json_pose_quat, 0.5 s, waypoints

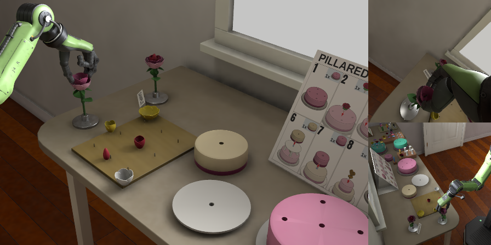R 507 -207 153, 2 0 -100, 98 -19 2, 37, tips 15 21 125, 23 73 125, 6 73 125, -10 42 57. Base. Camera -314 -1122 734, 70 48 -52, 57 -82 0
{"arm": {"position": [0.507, -0.207, 0.153], "rotation": [0.006, 0.772, 0.636, 0.006], "gripper": 0.037, "thumb": [0.015, 0.021, 0.125], "index": [0.023, 0.073, 0.125], "middle": [0.006, 0.073, 0.125], "ring": [-0.010, 0.042, 0.057]}, "base": [0.000, 0.000, 0.000]}

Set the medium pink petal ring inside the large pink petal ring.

{"arm": {"position": [0.507, -0.207, 0.150], "rotation": [0.006, 0.772, 0.636, 0.007], "gripper": 0.022, "thumb": [0.015, 0.025, 0.124], "index": [0.024, 0.070, 0.124], "middle": [0.006, 0.070, 0.124], "ring": [-0.010, 0.042, 0.058]}}
